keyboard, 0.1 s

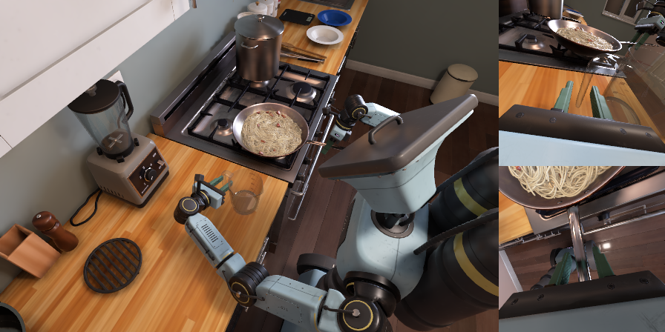R 329 884 794, -31 94 -10, 44 24 87, 40. L -71 901 634, 55 31 78, 83 -4 -56, 33. Camera 1879, 2 79 62, 100 -2 0

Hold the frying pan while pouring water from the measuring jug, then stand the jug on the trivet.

-
